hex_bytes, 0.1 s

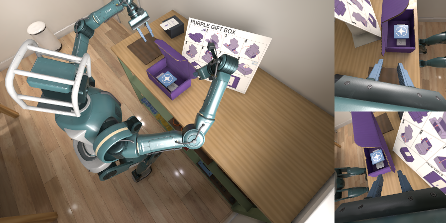R 84 648 529, -37 77 51, 84 6 53, 40. L -182 663 819, 38 85 -36, -85 17 -50, 40. Base. Camera 1698, -10 89 45, 99 11 0

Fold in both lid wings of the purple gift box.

7E98148187CE7C4730A2881E7A97F883684873CA3F800800800
